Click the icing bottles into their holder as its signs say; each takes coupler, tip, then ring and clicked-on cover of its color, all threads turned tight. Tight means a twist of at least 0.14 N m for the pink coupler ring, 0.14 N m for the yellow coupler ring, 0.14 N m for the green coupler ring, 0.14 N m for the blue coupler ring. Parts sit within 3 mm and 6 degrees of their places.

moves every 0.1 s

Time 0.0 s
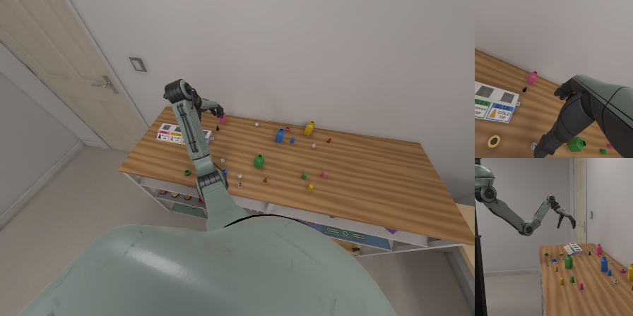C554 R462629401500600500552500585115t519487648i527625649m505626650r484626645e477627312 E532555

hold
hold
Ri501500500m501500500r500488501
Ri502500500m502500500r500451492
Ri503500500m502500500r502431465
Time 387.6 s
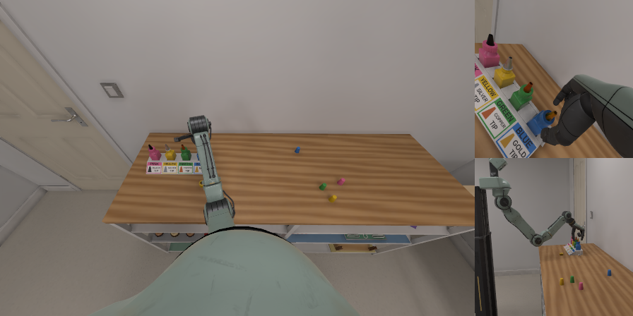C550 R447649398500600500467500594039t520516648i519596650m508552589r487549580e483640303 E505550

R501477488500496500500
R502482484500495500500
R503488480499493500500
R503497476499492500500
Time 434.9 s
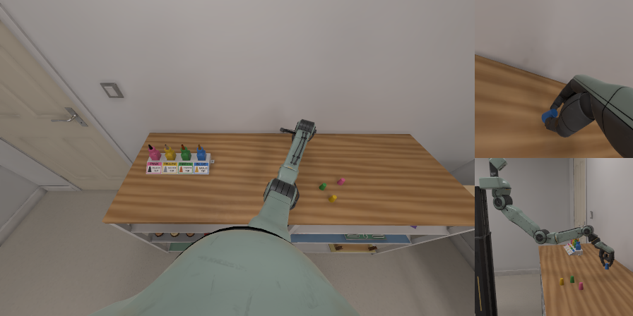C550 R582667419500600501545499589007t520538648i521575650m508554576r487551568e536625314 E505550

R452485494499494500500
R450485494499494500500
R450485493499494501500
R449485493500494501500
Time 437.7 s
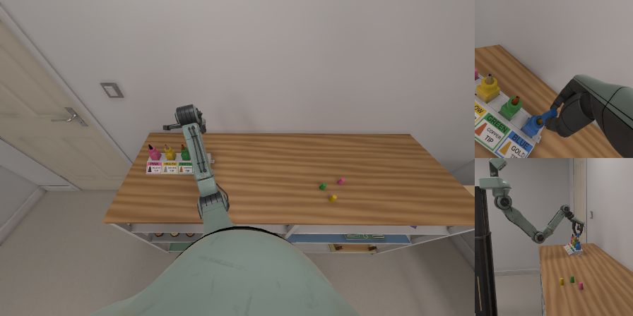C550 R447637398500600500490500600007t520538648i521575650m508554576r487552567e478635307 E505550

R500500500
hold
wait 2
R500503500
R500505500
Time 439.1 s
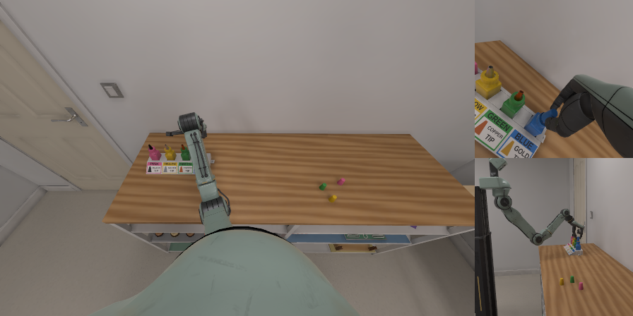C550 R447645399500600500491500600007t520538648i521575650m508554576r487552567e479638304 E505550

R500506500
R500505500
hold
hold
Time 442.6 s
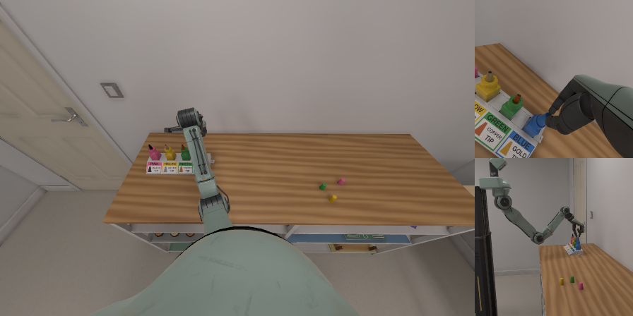C550 R447640399500600500491500600000t520543649i522567651m508552590r487548580e478637306 E505550

Rt499504500i500495500
Rt499504500
R500499500t500505500
R500499501t500503500i500499500
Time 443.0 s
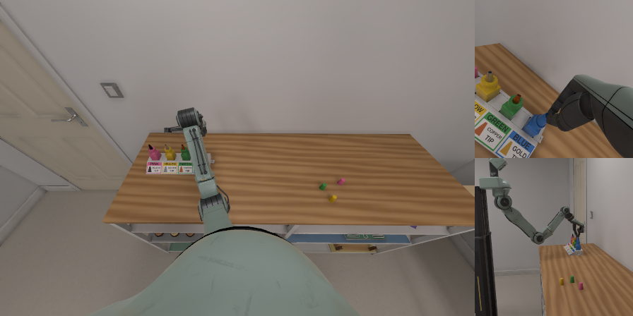C550 R447640399500600500491500600000t519547649i522563650m508552590r487548580e478636306 E505550

R500501502t501504499i501495499m500500498r500500499
R500504501t501504498m500500497r500500497
R500507500m500500496r500500496
R500509499t500504499i500498499
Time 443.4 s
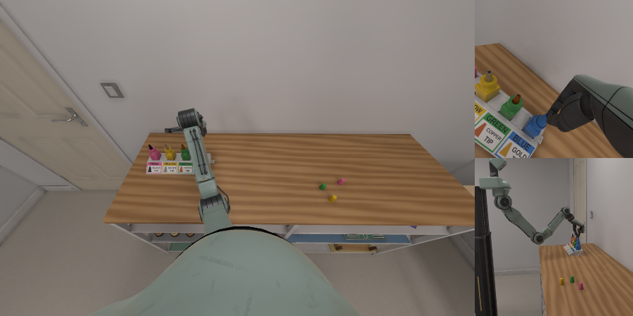C550 R447641399500600500491500600000t519546649i523561650m508552586r487548576e478637306 E505550

R500512499t500507498i500496498m500500498r500501498
R500515500t500505499i500497499m500500498r500501498
R500516501i501498499m500500499r500500499
R500517501i500498499r500500501
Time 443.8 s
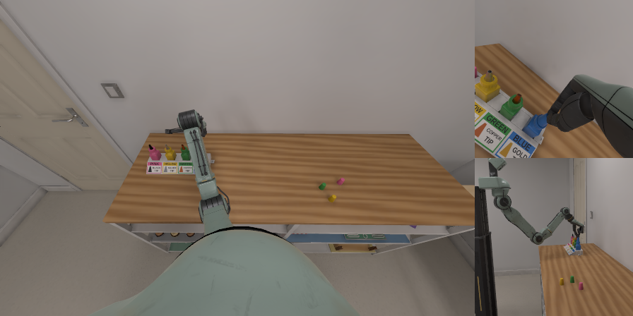C550 R447642400499600501491499600000t519547649i523561650m508552584r487549574e478637306 E505550

Rt501504499m500500501
hold
R500514501
R500509501t501505499i500497499
R500503501
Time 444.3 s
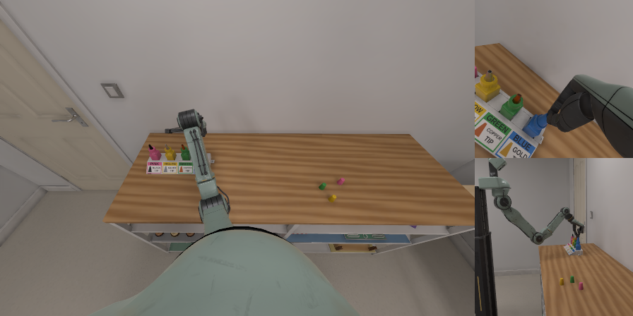C550 R447642400499600501491499600000t519547649i523561650m508552585r487549576e478637306 E505550

R500497500
R501495499t501505499i500498500
R501496499t501505499i500499500m500500501
Rt501508498i501495499
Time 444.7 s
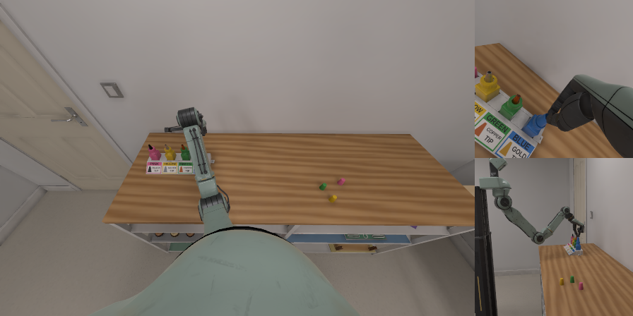C550 R447640399500600500491500600000t519547649i522562650m508552585r487549576e478636306 E505550

R500499500i501493498m500500497r500500498
Rr500500497
Rt501505499i501496499m500500497
Rr500500499
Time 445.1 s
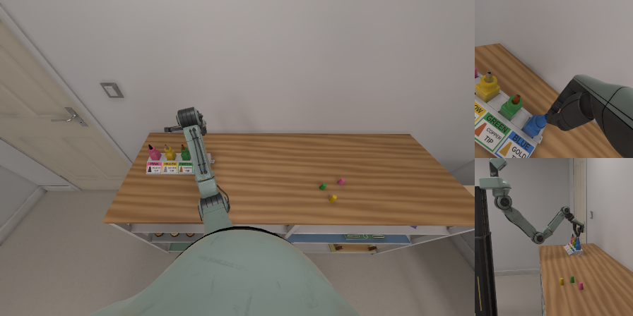C550 R447640399500600500491500600000t519547649i523562650m508552582r487549573e478636306 E505550

hold
R504498499t501498499i499503500m500500502r500500502
R510497498500501500500t500484500i497521502m500500505r500499505
R520498495t500476500i497526501m500500507r500499506
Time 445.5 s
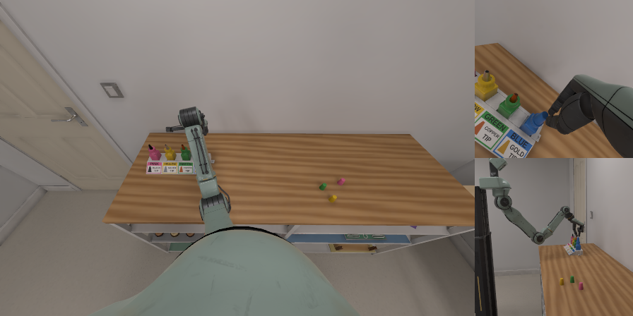C550 R450639398500600500491500600004t519538649i521571652m508552586r487549576e479637306 E505550

R529499492500502500500i497527500
R539501489500503500500i498516498r500500502
R546503487500503500500i499505498
R551505486499503500500
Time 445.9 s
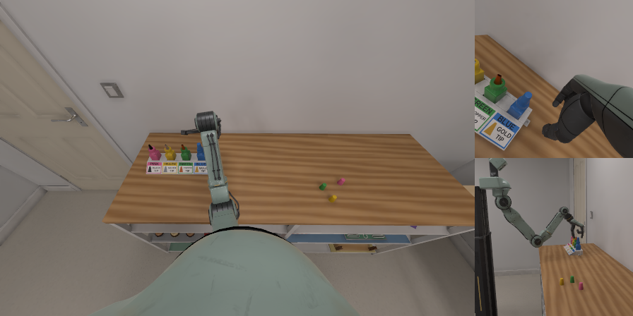C550 R468640393499600501495499600029t519523649i519591651m508552589r487548579e487641303 E505550

R552505485499503500500
R552506485500503500500
R553508486500503499500
R552509486499503499500
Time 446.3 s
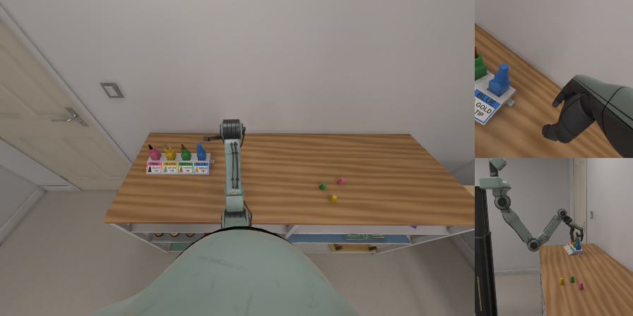C550 R492643387500600501500499600029t519522649i519590650m508552589r487548579e498646297 E505550

R552509485499503500500
R553508486500504500500
R553509486500504499500
R552510485499503499500
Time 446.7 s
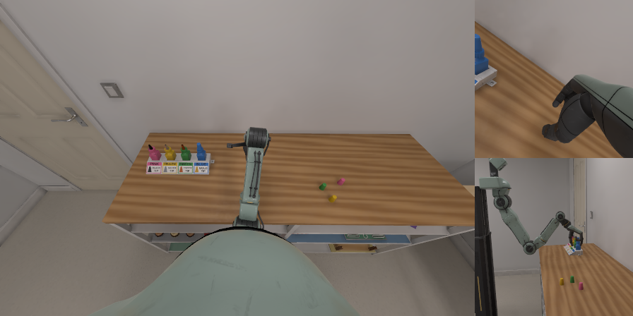C550 R515647381500600501505499600029t519522649i519590650m508552589r487548579e508650291 E505550

R552510485499503499500
R552509486500503500500
R552510485500503500500
R552510485500504499500
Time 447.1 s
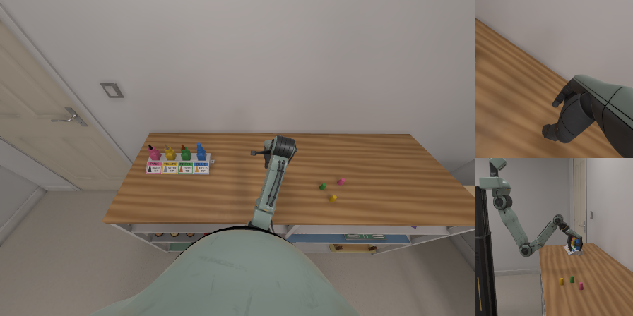C550 R539651375499600500510500600029t519522649i519590650m508552589r487548579e517651285 E505550

R552510486500504499500
R552510486499503500500
R553510485499503500500
R553510486500503499500
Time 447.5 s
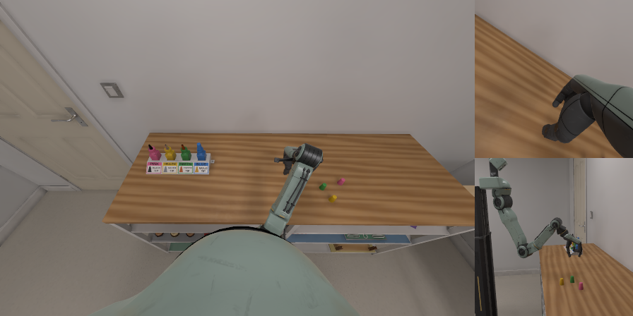C550 R562656369499600500514500599029t519522649i519590650m508552589r487548579e525651281 E505550

R552510486500503499500
R552510485500504499500
R552510485500504499500
R552510485500503499500
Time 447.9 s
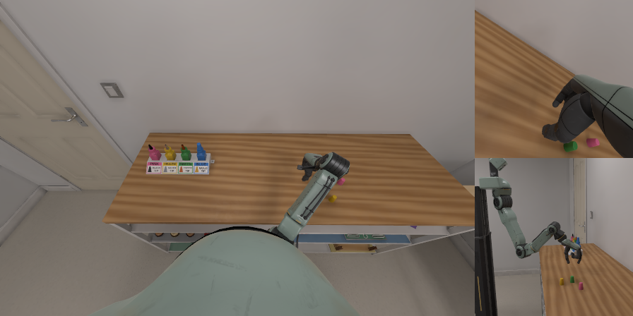C550 R586660363499600500519500598029t519522649i519590650m508552589r487548579e534650279 E505550

R551509486500503499500
R549509486500503499500
R544509487500503499500
R536509490500503499500
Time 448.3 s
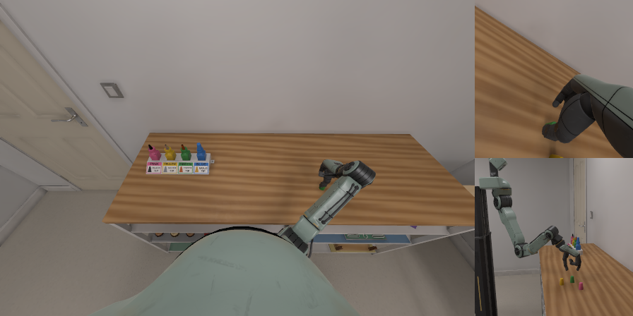C550 R606665357499600500524500597029t519522649i519590650m508552589r487548579e544646278 E505550

R526508493
R515507496500501499500
R507505498
hold
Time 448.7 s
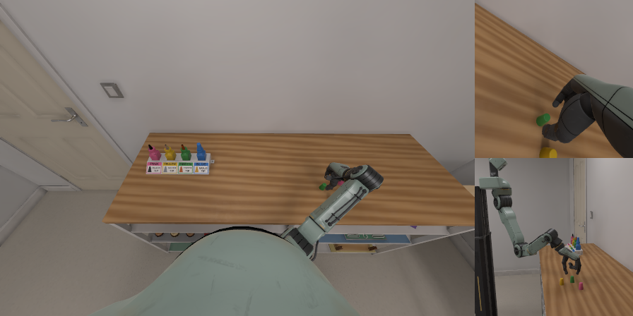C550 R613667355500600500525500597029t519522649i519590650m508552589r487548579e547644277 E505550

R500500500
hold
R500500500
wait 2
R500502500t500506500i500496500
R500505500t500507500i500494500
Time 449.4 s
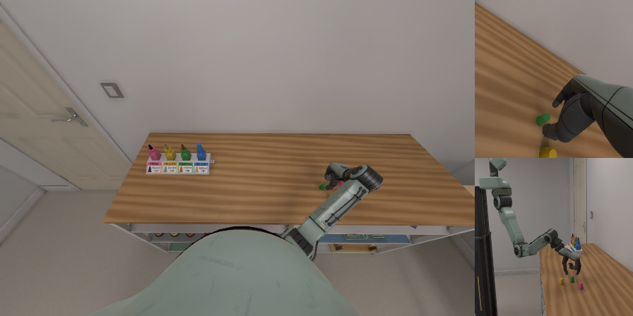C550 R613668355500600500525500597025t519526649i519588650m508552589r487548579e547644277 E505550

R499509501t500507500
R499513501t500505500i500494500
R500514501t500505500i501494500
R500513501t500505500i501494500
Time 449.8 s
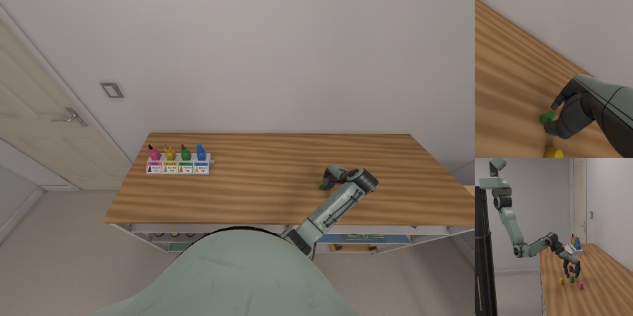C550 R613674356500600500525500597014t519533649i520581650m508552589r487548579e546645276 E505550

R500510500501500500500t500505500i501494500
R500507500t500505500i500494500
Rt500505500i500494500
Rt500501499i500498499
Rt501505498i501495498m500500499r500500499
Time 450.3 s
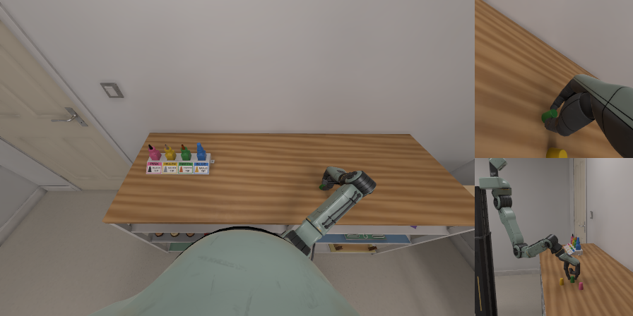C550 R613676356500600500525500597008t519537649i521575651m508552589r487548579e545646276 E505550

Rt501509497i502492497m500500496r500500497
Rt501511497i502490497r500500496
Rm500500496r500500496
R499499500m500500496r500500497
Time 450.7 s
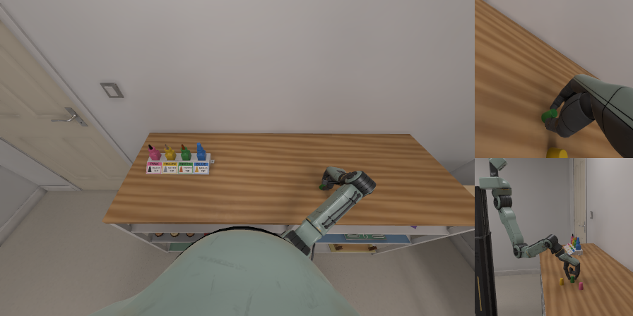C550 R613676356500600500525500597006t520538648i522574650m508552585r487548575e545646276 E505550

R497493500m500500496r500500497
R495486501m500500496r500501497
R490483502
R485482504500499500500m500500496r500501497
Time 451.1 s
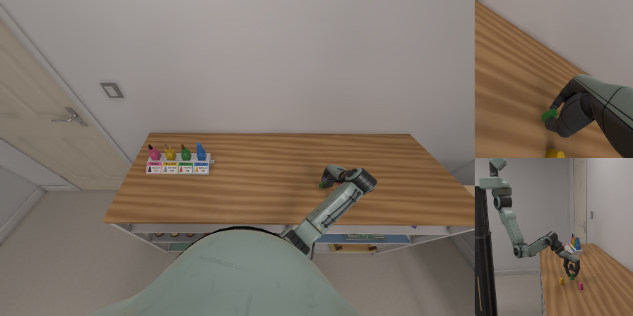C550 R610671356500600501525499597006t519538648i522575650m508553580r487549572e545646276 E505550

R480483505
R475484506500498501500i501491498m500501497r500501497
R469486508499497501500
R465486509499498500500
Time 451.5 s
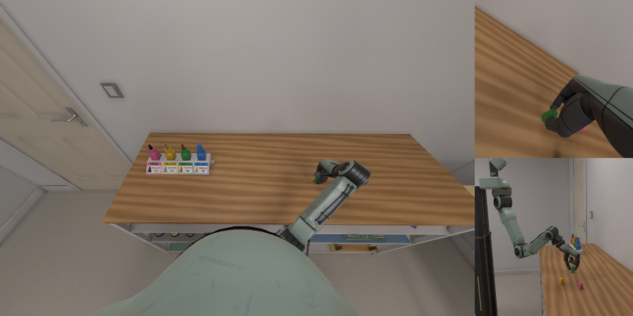C550 R599664359500600500522500598007t519538648i521575650m508553576r487550568e541647278 E505550

R459486510500498500500i501490497m500501499r500501499
R454487511500497501500
R451487512500496501500
R449488513500496501500
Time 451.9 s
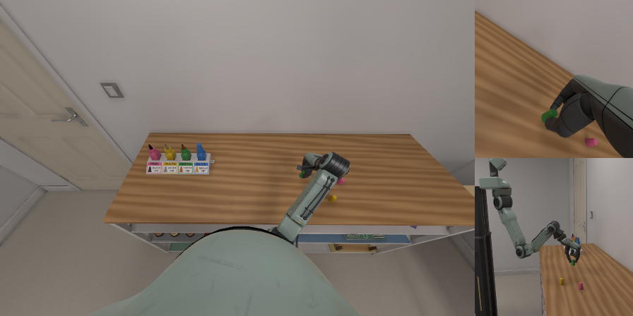C550 R580658363500600500518500598007t519538648i521575650m508554575r487551567e533650279 E505550

R447488513500496500500
R447489513500496500500
R447489513500496501500
R448488513500496501500
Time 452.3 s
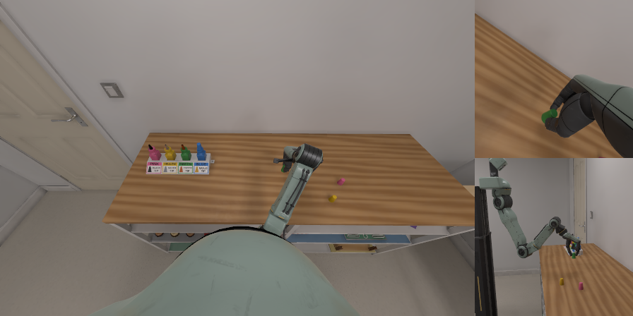C550 R556653369501600501513499599007t519538648i521574650m508554575r487551567e524652281 E505550

R447488513499496501500
R447489513500497501500
R447489513500497501500
R447489513500496501500
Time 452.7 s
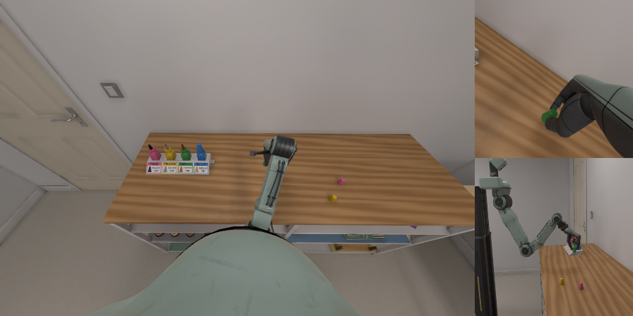C550 R532648374500600500508500600007t519538648i521574650m508554575r487551567e516651286 E505550

R447488513500496500500
R448489513500496500500
R448489513500496501500
R447490513500496501500
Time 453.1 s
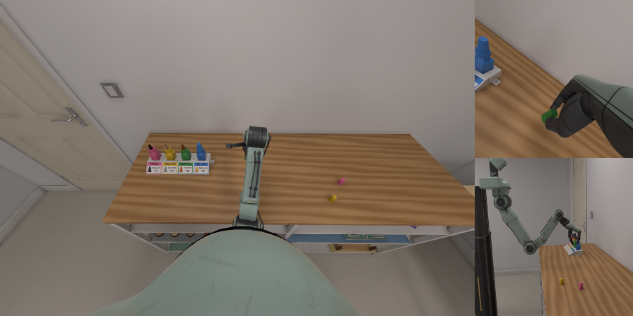C550 R509643380500600500502500600007t519538648i521574650m508554575r487551567e507649292 E505550

R447490513500496500500
R447490513500497500500
R447491513500497501500
R448490513501496501500
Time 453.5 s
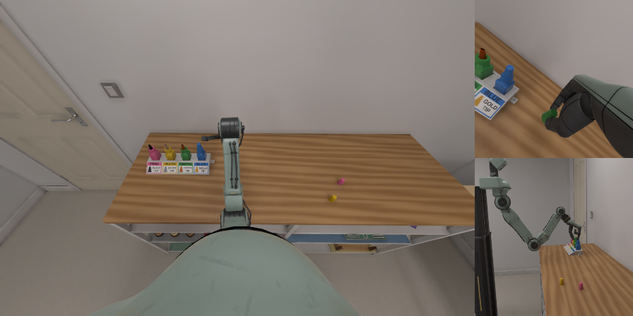C550 R485639385500600500497501600007t519538648i521574650m508554575r487551567e496645299 E505550

R448491513501496501500
R448492513500496501500
R447493513500496500500
R447494512501497500500
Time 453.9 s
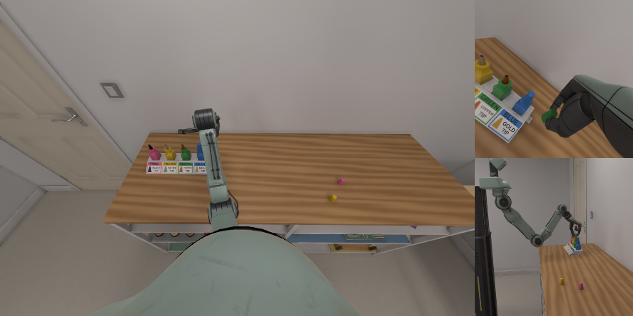C550 R461635391500600499490501600007t519538648i521574650m508554575r487551567e485640304 E505550

R450496512501497500500
R453497511501497501500
R458499510501497501500
R463500509500497501500
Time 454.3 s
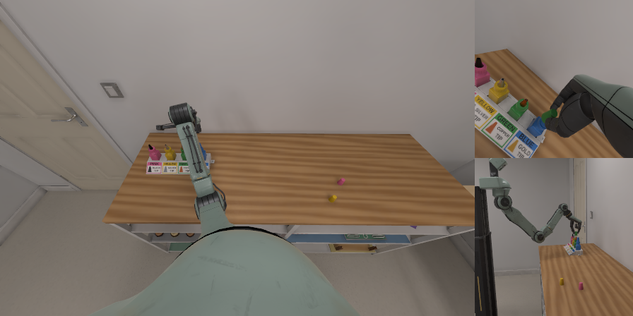C550 R440634395500600500486500599007t519538648i521574650m508554575r487551567e474634307 E505550

R469502508500498501500
R474503507501498500500
R480505505501498500500
R484506504
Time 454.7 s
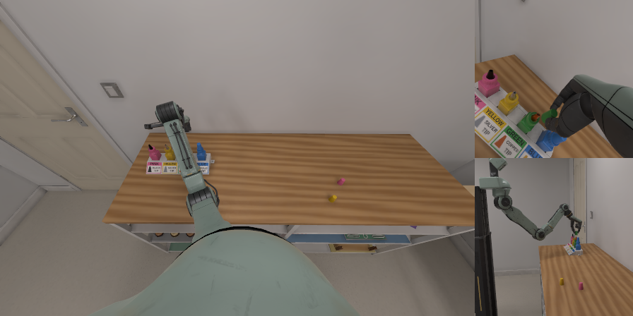C550 R428635398501600500483500599007t519538648i521574650m508554575r487551567e468630309 E505550

R489506503
R494505501
hold
R500501500t502510498
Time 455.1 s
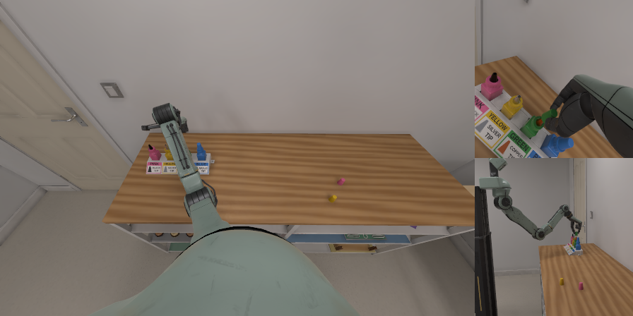C550 R425637399500600500483500598007t519538648i521574650m508554575r487551567e467630308 E505550

hold
hold
hold
R500502499
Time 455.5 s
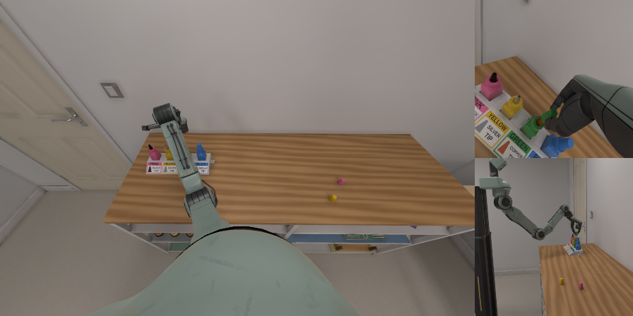C550 R425637399500600500483500598007t520538649i521574650m508554575r487551567e467630308 E505550

R500505499
R500507499
R500508500
R499510500
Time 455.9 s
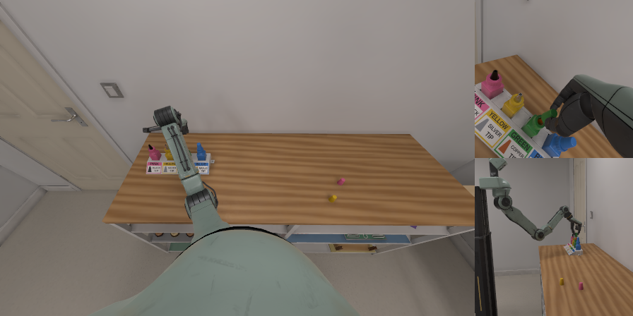C550 R425640399500600500483500598007t520538649i521574650m508554575r487551567e468631307 E505550

R500511500
R500510500
R500509500
R500507500
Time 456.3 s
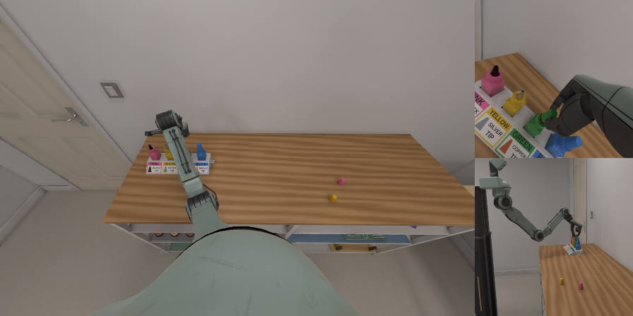C550 R424645399500600500483500598007t520538649i521574650m508554575r487551567e468633305 E505550

R500505500
R500505500
R500505499
R500503500
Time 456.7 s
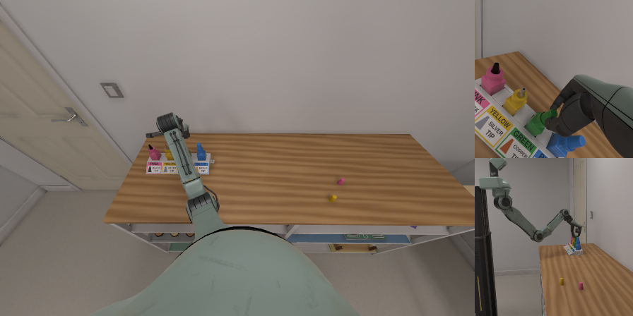C550 R424647399500600500483500598007t520538649i521574650m508554575r487551567e469634305 E505550

hold
hold
R500502500t501508498i501493498
Rt500503499i500498499
R500501500t500499500i500501500
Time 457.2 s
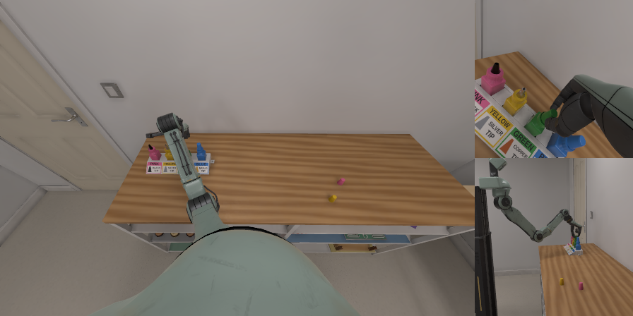C550 R424647399500600500483500598008t520537649i521574650m508554575r487551567e469634305 E505550

hold
Rt500499500i500501500
Ri500501500
Rt500498500i499503500
Rt501497500
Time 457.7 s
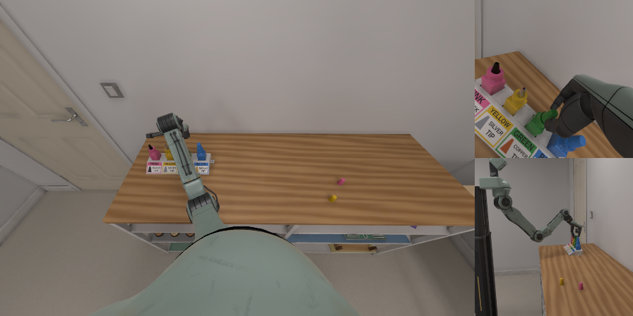C550 R424647399500600500483500598012t520535649i521577650m508554575r487551567e469634305 E505550

Ri500501500
Rt500499500m500500502r500498505
Rm500498508r500499506
R500498500i500501500m500498510r500499507
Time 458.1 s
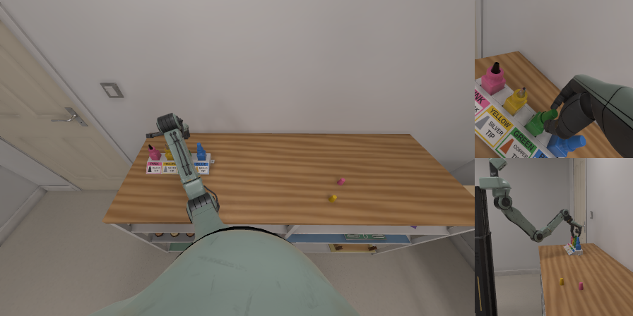C550 R424647399500600500483500598014t520533649i521578650m508553579r487550572e469634305 E505550

R500496500m500500506r500499507
R500492500m500500503
R500489500m500500503r500499504
R500488500m500500503
